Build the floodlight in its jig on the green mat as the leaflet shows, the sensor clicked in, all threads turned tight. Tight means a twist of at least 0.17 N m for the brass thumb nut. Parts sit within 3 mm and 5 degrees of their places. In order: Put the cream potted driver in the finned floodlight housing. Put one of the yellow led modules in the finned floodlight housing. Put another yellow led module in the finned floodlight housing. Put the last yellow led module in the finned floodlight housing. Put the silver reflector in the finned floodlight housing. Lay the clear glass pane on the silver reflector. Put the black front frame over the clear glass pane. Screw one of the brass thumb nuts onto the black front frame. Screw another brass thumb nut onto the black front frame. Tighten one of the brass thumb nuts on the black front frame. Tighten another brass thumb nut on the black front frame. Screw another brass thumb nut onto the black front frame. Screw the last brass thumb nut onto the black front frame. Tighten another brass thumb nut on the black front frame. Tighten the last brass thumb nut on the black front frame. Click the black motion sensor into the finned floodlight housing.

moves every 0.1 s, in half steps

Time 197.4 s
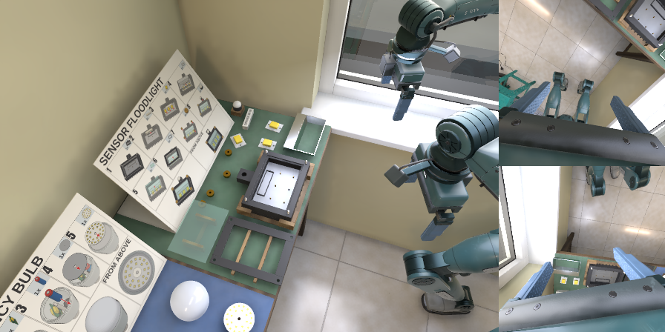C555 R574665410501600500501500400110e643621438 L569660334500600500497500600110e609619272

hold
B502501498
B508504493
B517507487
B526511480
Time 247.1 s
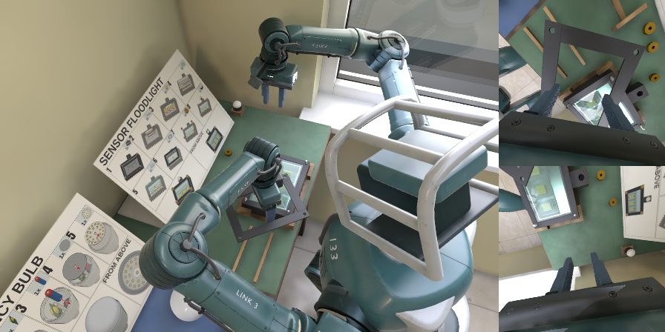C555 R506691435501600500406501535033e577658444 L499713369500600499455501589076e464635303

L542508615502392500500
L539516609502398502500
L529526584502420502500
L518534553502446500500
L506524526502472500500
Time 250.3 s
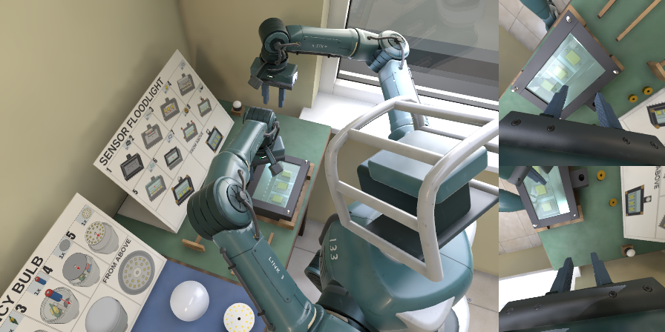C555 R506691435501600500406501535033e577658444 L495715391501600500404500471045e481633322

L429500496500398500500e483502487
R496500498500496500500 L429504496500398500492e477510488
R471496492500472500500 L427508496500398500500e473516490
R443498485500442500500 L429510496498396500497e477516492
R418520479500414500500 L430514498500398500500e475522494
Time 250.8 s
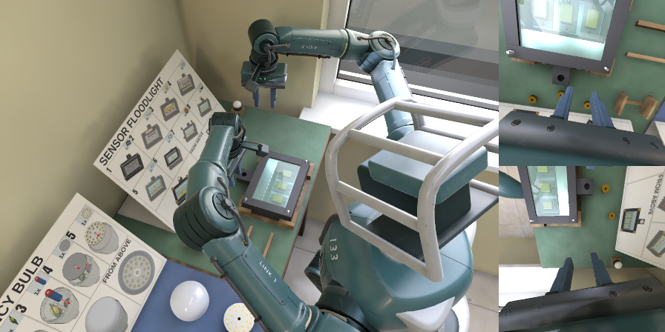C555 R498691432501600500400501506033e571657443 L476717390501600499469500405031e475636319

R404546476500396500500 L432518498500398502500e473526494
R406568476500390500500 L433524495500398502500e472532496
R414582477500388500500 L438528497500400500500e472536496
R426594482500386502500 L452534498500410500500e478534500
R441600485500390502500 L470534498500428500500e482532501
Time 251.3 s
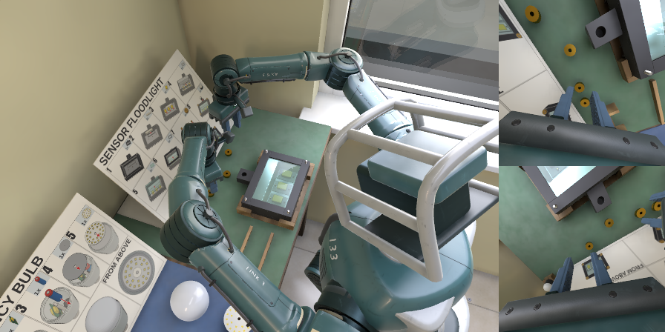C555 R475712426501600500444501417033e550664437 L460724389500600500555499416031e468644318

R463600491500400502500 L486522499500458502500e488522501
R480588496500416502500
R492552499500450502500
R498518498502482500500
hold
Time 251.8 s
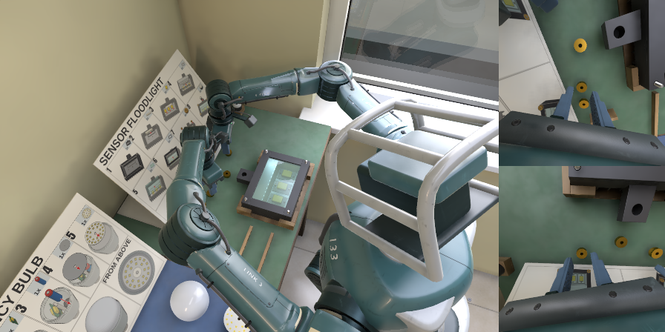C555 R471727425501600501491501400033e545673436 L459726389500600500564500423031e467647318

hold
hold
hold
R502498502
hold
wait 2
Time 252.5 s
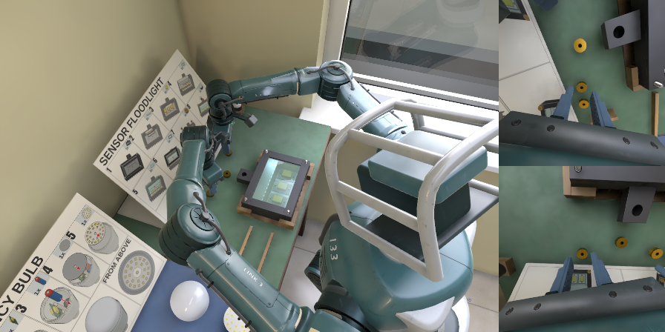C555 R472727426501600501491501400033e546673436 L459726389500600500564500423031e467647318

R500518500 L500520500
R500538500 L500540500
R500544500 L500544500
R500534500 L500534500
R500520500 L500520500
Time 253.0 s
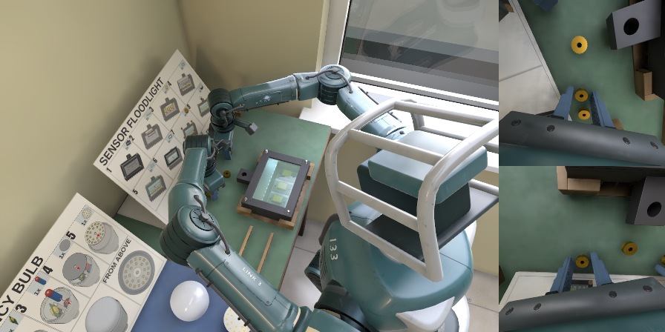C555 R472736425501600501491501400033e545676436 L459735388500600500564500423031e466651319

hold
hold
R500498498500500500485 L500500500500500500486
hold
R500500500
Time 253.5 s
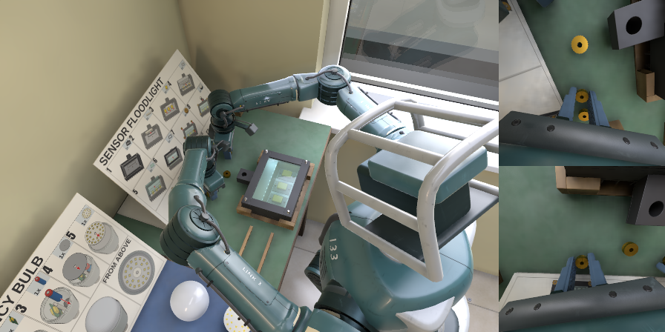C555 R472736425501600501491501400021e545677436 L459735389500600500564500423021e466652319

hold
hold
L500500500500500500495
R500500500500500500496
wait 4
R506470500500498500500 L502472500500490500500
R516440495500492500500 L510444497500476500500
R545426482500486502500 L535426487500454500500
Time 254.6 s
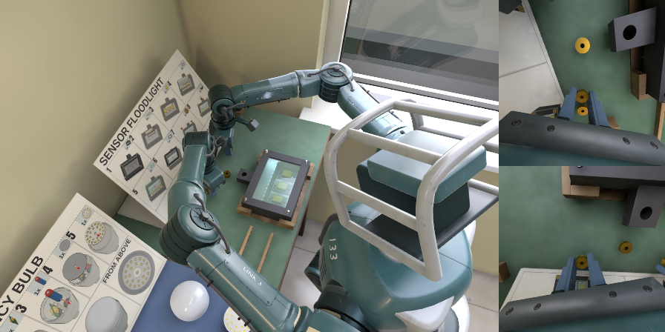C555 R473729425501600501493501400021e547674437 L460729388500600500571500429021e467648318

R578434472500482500500 L562428479500436498500
R600446466498480498500 L584440473498428498500
R607460463498478498500e583480527 L594462470498428498500e555422489
R609474461500478498500 L586492473498438500500e597414512
R613482459500478498500 L564510479500450500500e625424528
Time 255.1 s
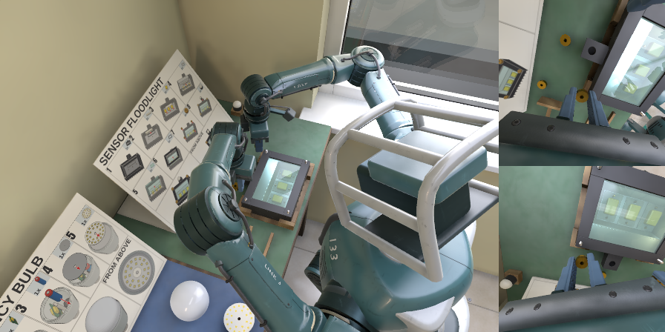C555 R498716416500600501512500401021e567668444 L481717382500600499598500482021e481626316

R615490458498478498500 L531512487500470500500e586460521
R611500461498478498500
R592516466500480498500
R568528474500486498500
R537522487498492498500 L500498502500500500500
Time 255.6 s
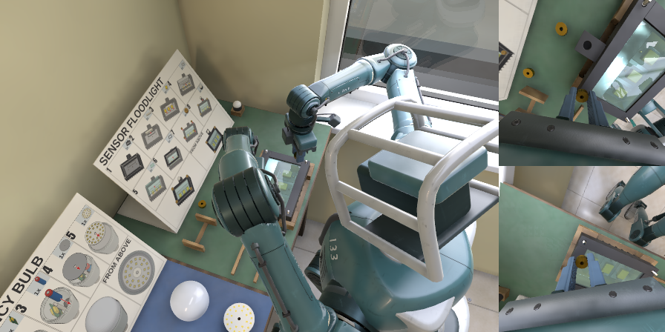C555 R524717407501600500530500405021e587670446 L485718380500600499600500495021e492621318

R512510495
L500500500
R500500500
hold
hold
R502500500 L500500498
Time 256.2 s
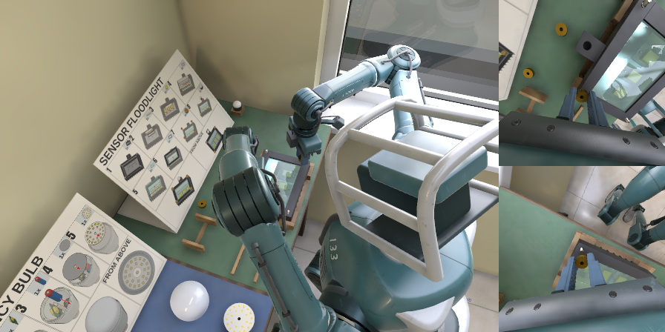C555 R526719406501600499531499405021e589671446 L485718380500600499600500496021e492621318

R506500502 L502500494
R510500501 L503500490
R512500501 L503502488
R512502501 L501502488
R510502501 L501502488
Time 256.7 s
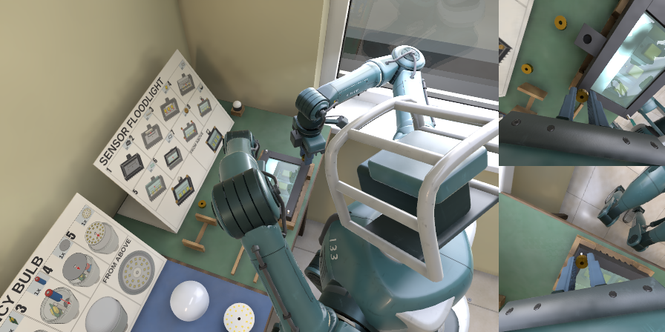C555 R528719406501600499531499405021e592671445 L485718377500600499600500496021e492620317

R506502502
R504502500 L500502498
R500506500 L500506500
R500510500 L500510500
R500512500 L500512500
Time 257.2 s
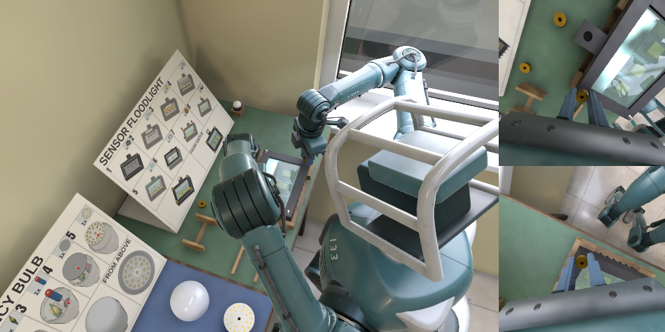C555 R529720406501600499531499405021e593672445 L485720377500600499600500496021e492620317

R500512500 L500512500
R500508500 L500510500
R500504500
R500500500 L500500500
hold
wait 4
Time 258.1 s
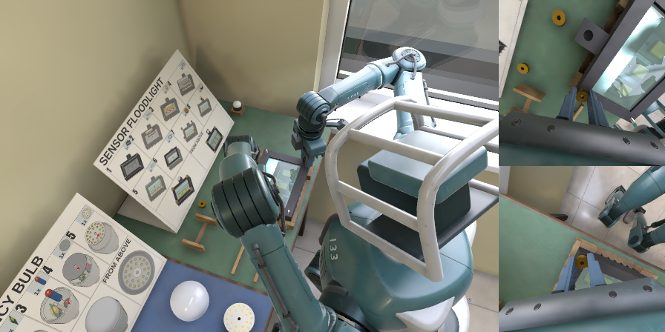C555 R529722406501600499531499405021e593672445 L485722377500600499600500496021e492621318

R502500500502548500504 L500500500500550500504
R502502500502598500500 L502502500500598500500
R500502500500618500500 L502502500500618500500
R500502500500618500500 L502502500500618500500e436532481
R500502500500620500500 L500502500500618500500
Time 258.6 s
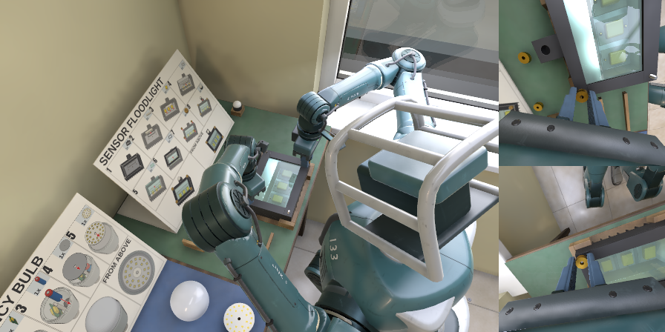C555 R529722406501600500444500417021e593673445 L485722377499600499558500418021e481625314

R500502500500618500500e504490500 L500502500500618498500
R500502500500620500500 L500502500500620498500
R500502500500620500500 L500502500500620498500
R500502500500620500500 L500502500500618500500
R500502500500620500500 L500502500500618500500
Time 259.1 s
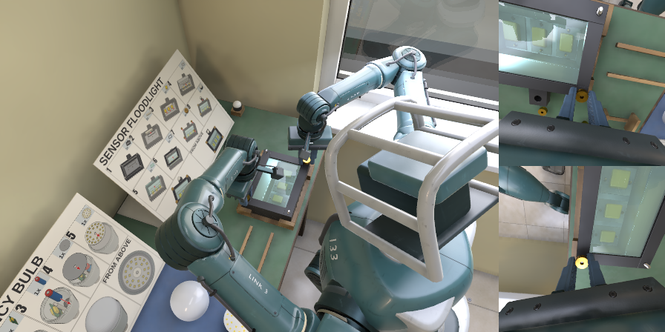C555 R529722406501600500401501514021e593672445 L485722377500600500452500412021e470634311

R500502500500618500500 L500502500500618500500
R500502500500618500500e502494500 L500502500500618500500e475530494
R500502500500618500500 L500502500500618498500
R500502500500620500500 L500502500500620500500
R500502502500620500500 L500502500500618500500e484526497
